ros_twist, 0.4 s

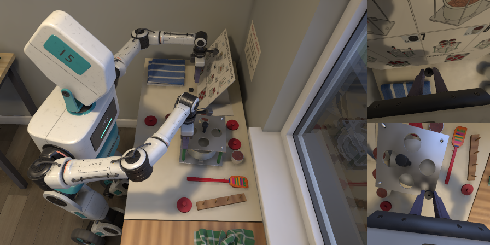R 435 116 156, 0 0 -100, 26 -97 0, 27. L 379 614 78, 0 1 -100, 28 -96 -1, 27. Base. Camera 558 -571 1172, -12 61 -78, 97 25 5

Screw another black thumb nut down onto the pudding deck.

right_twist: {linear: {x: 0.000, y: 0.000, z: 0.000}, angular: {x: 0.00, y: 0.00, z: 0.00}}
right_gripper: {position: 0.001}
left_twist: {linear: {x: 0.138, y: -0.226, z: 0.102}, angular: {x: 0.01, y: 0.00, z: 0.93}}
left_gripper: {position: 0.000}
cmd_vel: {linear: {x: 0.000, y: 0.000}, angular: {z: 0.000}}
